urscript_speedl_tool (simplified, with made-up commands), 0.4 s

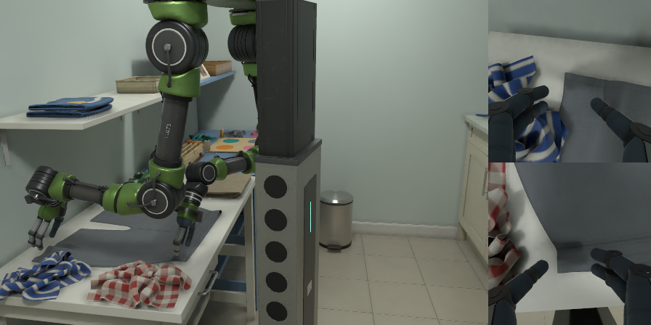R -212 607 1193, -25 97 5, 19 0 98, 56, tips 0 -37 145, 12 36 146, -12 36 146. L -629 570 1196, -37 93 7, 19 0 98, 55, tips 0 37 145, 12 -35 146, -12 -36 147. Base. Camera 1451, -1 28 96, 100 3 0

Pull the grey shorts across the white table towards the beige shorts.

right: speedl(in_tool([0.000, 0.000, 0.000, 0.00, 0.00, 0.00]), a=5)
right: rq_move(142)
right: set_thumb([0.000, 0.000, 0.000])
right: set_index([0.000, 0.000, 0.000])
right: set_middle([0.000, 0.000, 0.000])
left: speedl(in_tool([0.001, 0.004, 0.001, 0.00, -0.02, 0.00]), a=5)
left: rq_move(142)
left: set_thumb([0.000, 0.000, 0.000])
left: set_index([0.000, 0.000, 0.000])
left: set_middle([0.000, 0.000, 0.000])
set_base([0.000, 0.000, 0.000])
